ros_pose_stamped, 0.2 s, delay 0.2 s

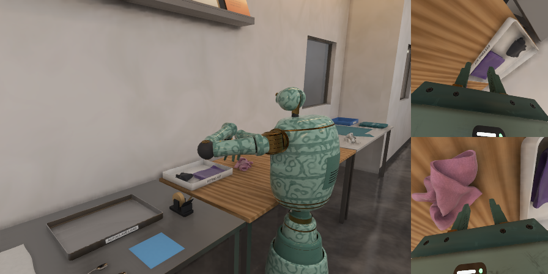R 657 -246 77, 20 -2 -98, 15 99 1, 44. L 461 151 229, 39 -15 -91, 88 36 32, 38. Base. Camera -553 1325 706, 68 -70 -22, -71 -70 -1
right_pose: {position: {x: 0.6574, y: -0.2461, z: 0.0766}, orientation: {x: 0.075, y: 0.992, z: -0.004, w: 0.102}}
right_gripper: {position: 0.0442}
left_pose: {position: {x: 0.4605, y: 0.1514, z: 0.2293}, orientation: {x: 0.564, y: 0.798, z: 0.055, w: 0.207}}
left_gripper: {position: 0.0378}
base: {forward: 0.0000, left: 0.0000, turn_left: 0.000}

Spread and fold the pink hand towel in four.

right_pose: {position: {x: 0.6701, y: -0.2511, z: 0.0336}, orientation: {x: 0.090, y: 0.992, z: -0.009, w: 0.086}}
right_gripper: {position: 0.0411}
